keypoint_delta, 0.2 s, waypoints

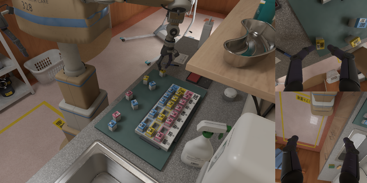R -492 366 601, 0 100 0, 94 0 -35, 126, tips 0 -74 146, 0 74 147. L 164 650 876, -11 99 -8, -81 -14 -57, 34, tips 0 26 146, 0 -25 146. Base. Camera 1640, 1 70 71, 100 -1 0

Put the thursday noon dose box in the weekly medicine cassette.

R500500500 L501522499507502507491499495t500495500i500505500 B500500500
